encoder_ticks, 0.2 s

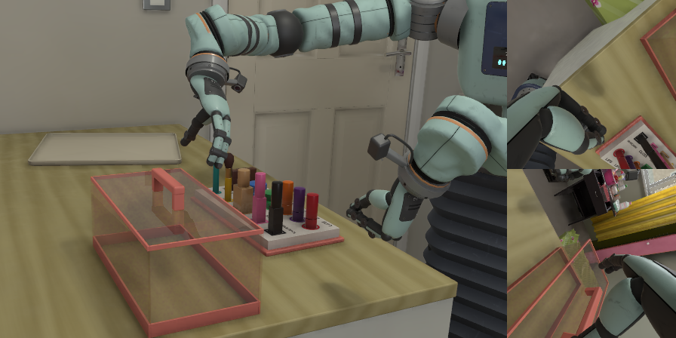R joints 67 54 -51 71 107 -62 -39, 655 -238 972, 37 -12 -92, 33 94 0, 81, tips 13 -26 94, 18 104 94, 3 108 93. L joints 56 13 -23 64 103 -109 151, 540 -35 916, -18 -95 -25, -2 -25 97, 0, tips 10 -33 104, 18 -38 104, 3 -42 105. Torso joints 263. Base. Camera 1196 425 1195, -68 -68 -27, -72 70 4
2810,2659,1473,2853,3266,1348,1601,81,13,-26,94,18,104,94,3,108,93,2688,2192,1781,2780,3219,812,3768,0,10,-33,104,18,-38,104,3,-42,105,263,0,0,2048

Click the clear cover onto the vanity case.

2837,2598,1486,2755,3230,1375,1511,81,13,-28,93,18,106,93,3,107,94,2688,2192,1781,2781,3220,812,3768,0,11,-36,103,18,-40,104,3,-41,104,263,0,0,2048
